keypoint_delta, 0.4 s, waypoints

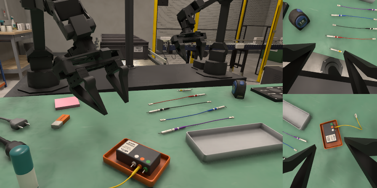R -53 154 333, 45 85 -28, -53 1 -85, 64. L 220 141 765, 19 85 -50, -97 8 -24, 64. Camera 275, 1 37 93, 100 -2 0

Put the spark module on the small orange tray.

R496487503494502500499503507 L499500500500500499500501499
